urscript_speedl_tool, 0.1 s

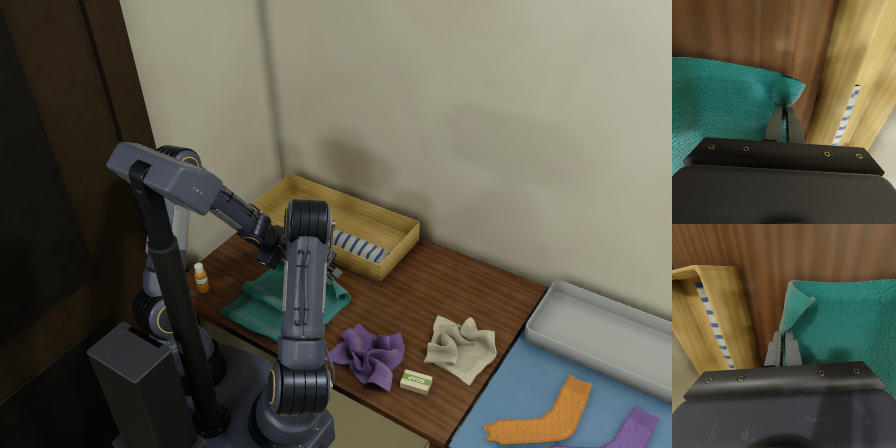R -87 1325 1409, 27 88 39, -50 47 -72, 4. L -206 1325 1494, 27 88 39, 50 -48 72, 6. Base. Camera 1376, -3 63 78, 100 5 0

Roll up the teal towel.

speedl(in_tool([0.004, 0.008, -0.011, 0.24, -0.02, 0.01]), a=5) # right
rq_move(250) # right
speedl(in_tool([0.000, -0.016, -0.009, -0.17, 0.03, 0.03]), a=5) # left
rq_move(241) # left
set_base([0.000, 0.000, 0.00])
